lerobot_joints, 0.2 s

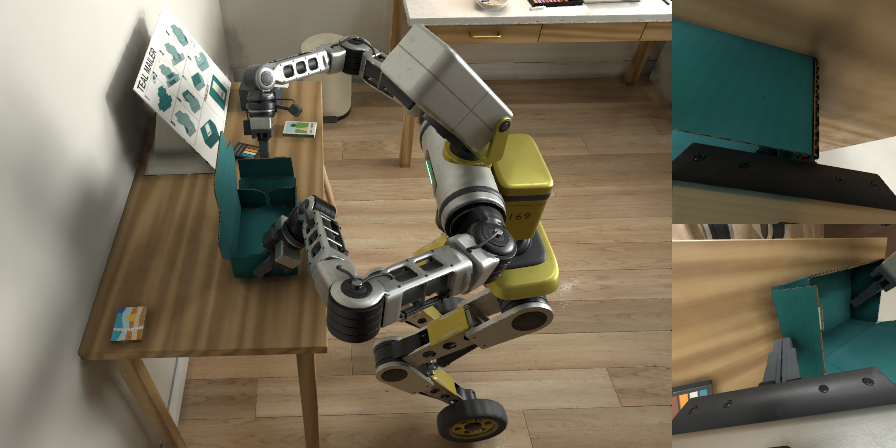R joints 94 54 -84 93 117 -79 37, 474 -181 81, 0 52 -85, -1 85 52, 0. L joints 104 34 -108 120 56 -74 95, 483 94 26, 62 -1 -78, -1 100 -1, 14. Torso joints 208. Base. Camera 357 860 985, -4 -68 -73, -100 6 0
{"right_j1.pos": 93.7, "right_j2.pos": 54.2, "right_j3.pos": -84.5, "right_j4.pos": 92.5, "right_j5.pos": 117.3, "right_j6.pos": -78.6, "right_j7.pos": 37.5, "right_grip.pos": 0, "left_j1.pos": 104.1, "left_j2.pos": 33.6, "left_j3.pos": -107.9, "left_j4.pos": 119.6, "left_j5.pos": 55.6, "left_j6.pos": -74.4, "left_j7.pos": 94.8, "left_grip.pos": 13, "t1.pos": 207.7, "forward.pos": 0.0, "left.pos": 0.0, "turn_left.pos": 0.0}

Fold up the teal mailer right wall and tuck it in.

{"right_j1.pos": 95.2, "right_j2.pos": 52.9, "right_j3.pos": -86.5, "right_j4.pos": 92.7, "right_j5.pos": 120.1, "right_j6.pos": -75.8, "right_j7.pos": 38.2, "right_grip.pos": 5, "left_j1.pos": 103.6, "left_j2.pos": 33.7, "left_j3.pos": -108.6, "left_j4.pos": 120.0, "left_j5.pos": 53.8, "left_j6.pos": -74.2, "left_j7.pos": 95.5, "left_grip.pos": 12, "t1.pos": 205.1, "forward.pos": 0.0, "left.pos": -0.1, "turn_left.pos": 0.0}
